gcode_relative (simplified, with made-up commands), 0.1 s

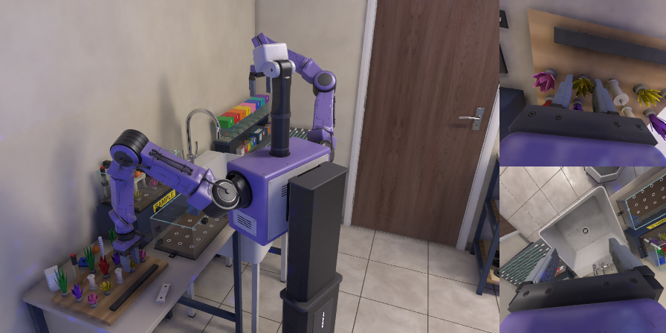R 473 -347 538, 0 0 -100, 0 100 0, 94. L 412 403 33, 0 0 -100, -38 92 0, 38. Base. Camera -699 858 929, 66 -63 -41, -70 -72 -1

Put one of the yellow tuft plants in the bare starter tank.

T2 G91 G1 X0.0 Y-0.3 Z10.5 A0.0 B0.0 C0.0 S33.9
